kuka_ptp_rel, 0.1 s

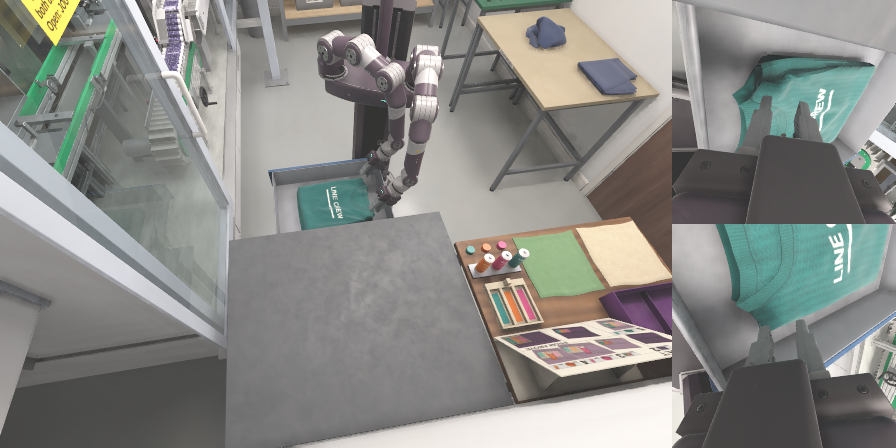R joints -60 72 20 78 133 -41 -103, 313 33 107, 25 -51 -82, 36 -74 57, 28. L joints 6 70 25 75 -84 -32 107, 500 116 106, 25 -51 -82, 36 -74 57, 28. Torso joints 828. Base. Camera 1328 173 1302, -50 -14 -85, -26 97 -1

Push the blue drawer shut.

R: PTP_REL {A1 0.00, A2 -1.24, A3 0.31, A4 1.09, A5 -0.35, A6 0.13, A7 0.12}
L: PTP_REL {A1 0.32, A2 -1.40, A3 0.47, A4 1.18, A5 0.31, A6 -0.07, A7 -0.44}
